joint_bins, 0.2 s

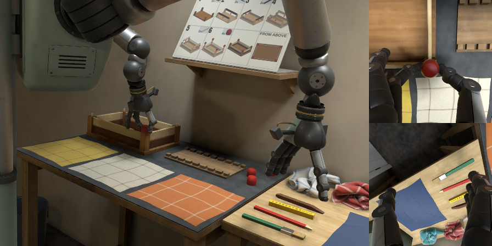R joints -53 133 27 104 -52 16 49, 507 -381 168, 0 0 -100, 0 100 0, 126, tips 0 -75 145, 23 74 147, 0 74 147, -23 74 147. L joints 97 62 -123 131 -67 -35 -95, 428 321 104, 31 14 -94, 34 -94 -3, 22, tips 0 20 144, 23 -77 145, 0 -19 146, -23 -78 145. Torso joints 790. Base. Camera -138 -969 480, 48 85 -24, 88 -47 9

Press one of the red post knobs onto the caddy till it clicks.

128 128 128 128 128 128 128 255 128 128 128 128 128 128 128 128 128 128 128 128 126 127 128 126 130 127 127 15 128 128 128 128 128 128 128 128 128 128 128 128 128 128 128 128
